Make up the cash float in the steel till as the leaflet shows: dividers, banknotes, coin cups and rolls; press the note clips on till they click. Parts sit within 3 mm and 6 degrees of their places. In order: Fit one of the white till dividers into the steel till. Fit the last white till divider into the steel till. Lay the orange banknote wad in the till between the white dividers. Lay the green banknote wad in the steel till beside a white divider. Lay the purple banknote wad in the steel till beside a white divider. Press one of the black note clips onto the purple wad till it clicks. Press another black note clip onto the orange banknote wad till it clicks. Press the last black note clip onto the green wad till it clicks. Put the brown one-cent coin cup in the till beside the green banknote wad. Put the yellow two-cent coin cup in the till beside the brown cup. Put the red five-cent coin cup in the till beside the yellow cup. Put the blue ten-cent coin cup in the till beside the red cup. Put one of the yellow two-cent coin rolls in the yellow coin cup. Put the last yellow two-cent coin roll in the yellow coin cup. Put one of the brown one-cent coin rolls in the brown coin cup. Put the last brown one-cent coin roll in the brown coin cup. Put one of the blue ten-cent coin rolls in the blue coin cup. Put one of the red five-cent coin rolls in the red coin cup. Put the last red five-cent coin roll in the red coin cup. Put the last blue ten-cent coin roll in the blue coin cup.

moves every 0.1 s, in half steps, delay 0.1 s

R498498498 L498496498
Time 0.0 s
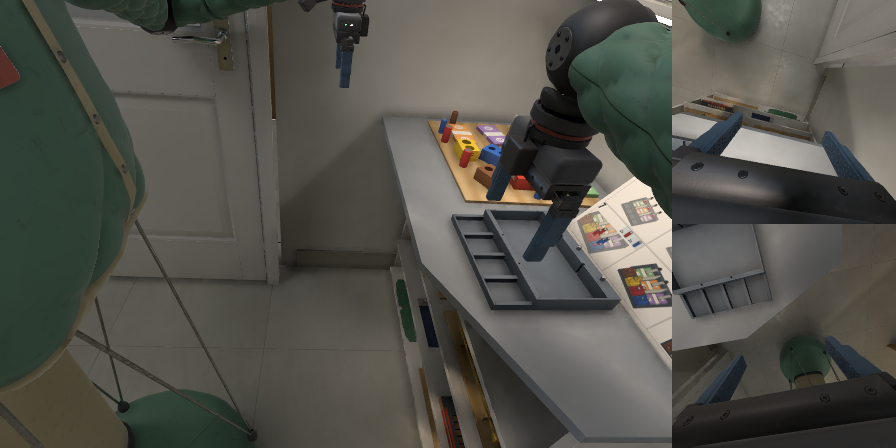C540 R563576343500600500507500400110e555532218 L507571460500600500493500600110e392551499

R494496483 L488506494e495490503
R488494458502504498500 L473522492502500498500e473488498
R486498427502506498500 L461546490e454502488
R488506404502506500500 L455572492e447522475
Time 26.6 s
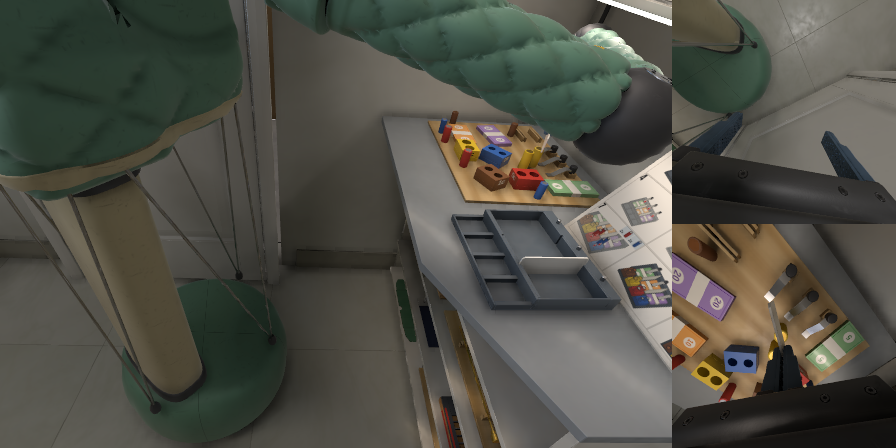C540 R646603471501600500585499447002e592542361 L342665478500600500422500563110e317565364

R455500403500534502500
R453502402500534502500
R453504400500534500500
R455504400500534500500
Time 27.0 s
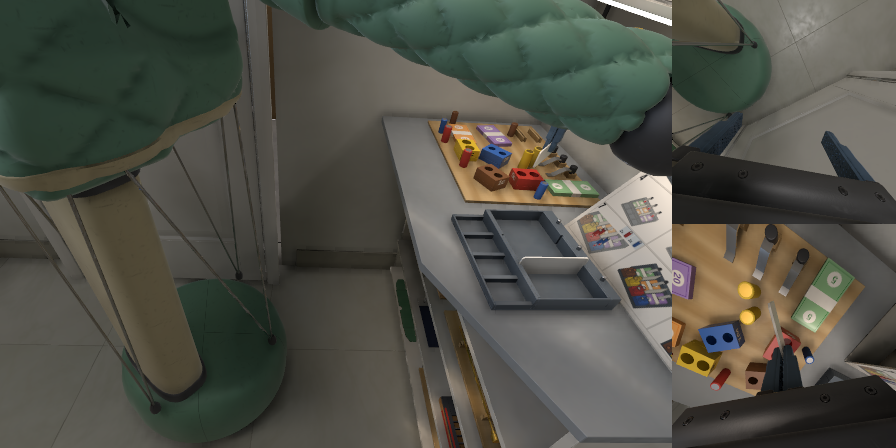C540 R635604448501600500566499425002e585528334 L342665478500600500422500563110e317565364

R455504402500534502500
R455504402500534502500
R455504403500534502500
R455504403500534500500
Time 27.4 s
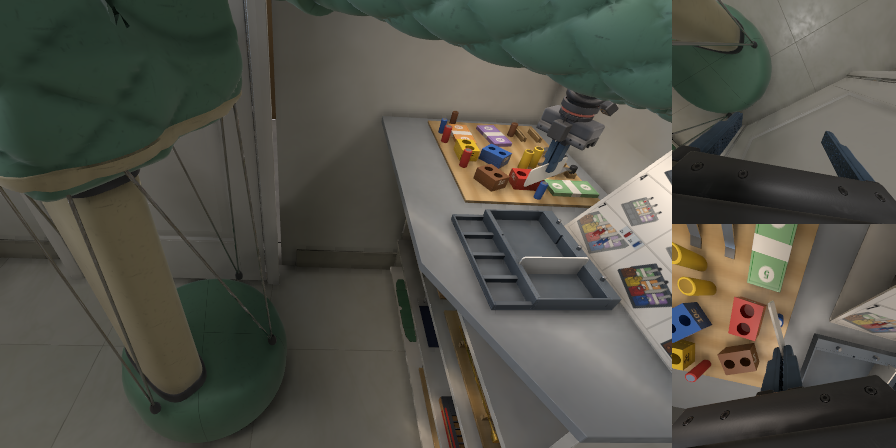C540 R626606426501600500545500411002e578509318 L342665478500600500422500563110e317565364

R455504403500534500500
R455504403500534502500e458410452
R456506405498532502500
R460508413500530500500
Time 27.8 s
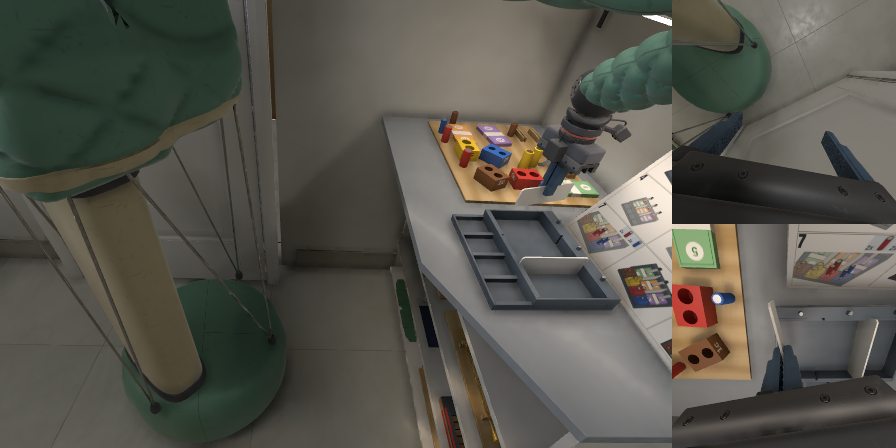C540 R617608406500600500522500402002e569490308 L342665478500600500422500563110e317565364

R467518427500526500500
R476526448500518500500
R485526471498510500500
R492520483498506500500
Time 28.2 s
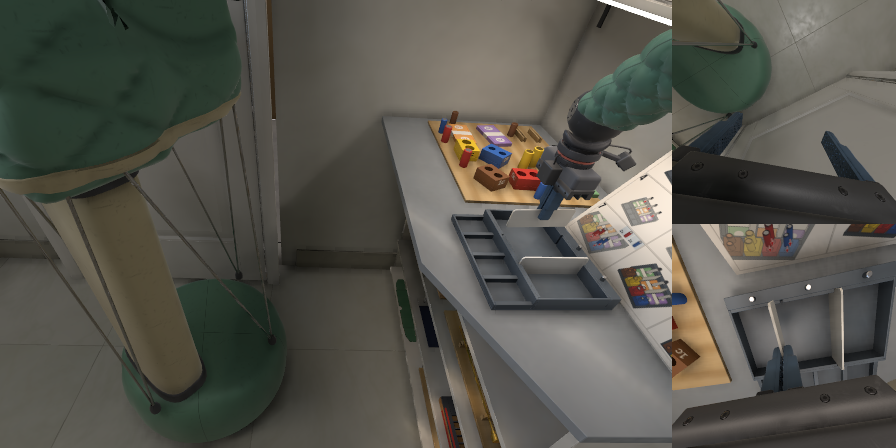C540 R611613394501600500507500400002e565481305 L342665478500600500422500563110e317565364

R497512495
hold
hold
hold
hold
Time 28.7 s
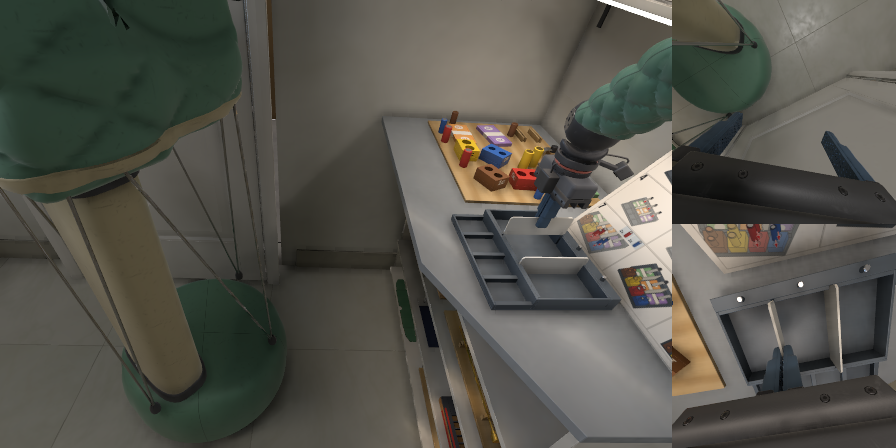C540 R611614393500600500506499400002e565482305 L342665478500600500422500563110e317565364

hold
R500498502
hold
R500498502
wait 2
R498498502
